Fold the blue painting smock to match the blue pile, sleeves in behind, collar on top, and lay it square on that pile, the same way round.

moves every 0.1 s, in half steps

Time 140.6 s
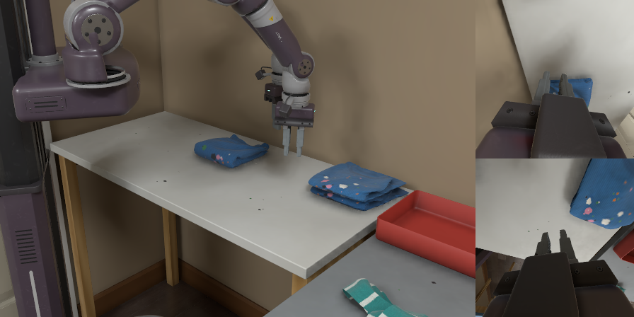C523 R537626559500600500598500480022e492520540 L533626610500600500416500445022e480523608

hold
hold
R495498503500502500524 L496498505500494500524
R491498505502504499500 L492498507500486500500
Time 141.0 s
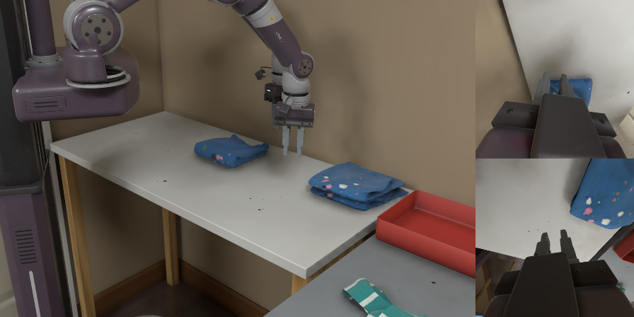C523 R537626559500600500598500480024e491520540 L533626610500600500417500445022e480523608

R489500509503504498500 L491500508500482500500
R487500510504504500500 L491500508500482500500
R485500511504506500500 L490500510500480500500
R485500513504508500500 L490500510500480500500
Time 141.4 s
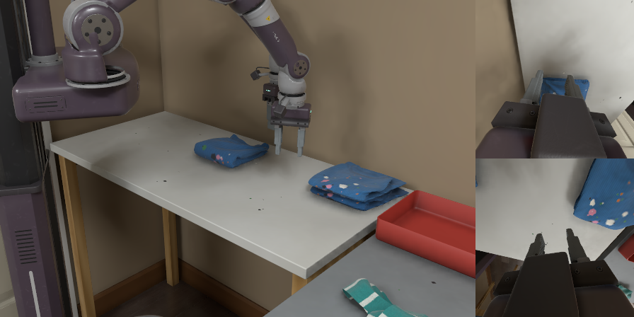C523 R535627562500600503597500476046e490519541 L531627612500600500426500432046e480522609

R482500517504508500500 L490500510500478500500
R480500518504508500500 L490500510500476500500
R479502519506508499500 L490502510500476500500
R479502521506510499500 L490502510502476499500
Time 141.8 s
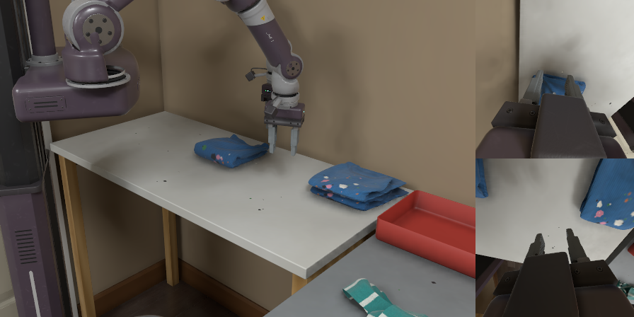C523 R531627565501600506596501471046e489518542 L530627614500600500437499422046e479522611

R479502523508510498500 L488502511502474499500
R476504523508510498500 L488502511500474500500
R474504524508512498500 L490504510500474500500
R473504526508512498500 L491504512500472500500
